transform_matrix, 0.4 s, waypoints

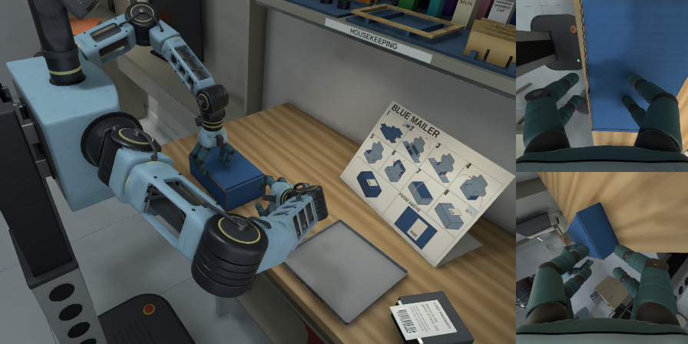R 404 -242 982, 15 81 -57, -47 -45 -76, 32, tips 19 -24 131, 19 24 131, -19 25 131, -19 -24 131. L 388 0 947, -4 0 -100, 100 -3 -4, 64, tips 19 41 131, 19 -39 131, -19 -40 131, -19 39 131. Base. Camera -96 -806 1642, 51 61 -61, 79 -61 4
right matrix: 0.869 -0.472 0.149 0.404 -0.382 -0.449 0.808 -0.242 -0.314 -0.759 -0.571 0.982; gripper: 0.032; thumb: 0.019 -0.024 0.131; index: 0.019 0.024 0.131; middle: -0.019 0.025 0.131; ring: -0.019 -0.024 0.131
left matrix: 0.031 0.999 -0.040 0.388 1.000 -0.031 0.003 0.000 0.002 -0.040 -0.999 0.947; gripper: 0.064; thumb: 0.019 0.041 0.131; index: 0.019 -0.039 0.131; middle: -0.019 -0.040 0.131; ring: -0.019 0.039 0.131
base: 0.000 0.000 0.000

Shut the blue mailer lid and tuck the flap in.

right matrix: 0.832 -0.496 0.249 0.393 -0.479 -0.415 0.774 -0.276 -0.280 -0.763 -0.582 0.982; thumb: 0.019 -0.025 0.131; middle: -0.019 0.024 0.131
left matrix: 0.031 0.998 -0.062 0.387 1.000 -0.031 0.004 0.001 0.002 -0.062 -0.998 0.943; gripper: 0.063; thumb: 0.018 0.040 0.131
